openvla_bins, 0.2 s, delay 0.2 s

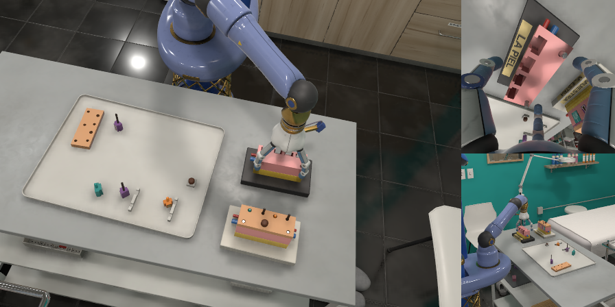R 140 18 1097, -8 58 81, -17 79 -59, 123, tips 0 -70 147, 60 35 147, -61 35 147. Base. Camera 1805, 9 -55 -83

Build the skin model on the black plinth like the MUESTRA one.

120 121 108 113 127 130 172 128 131 128 123 125 128 133 125 128 128 128 128
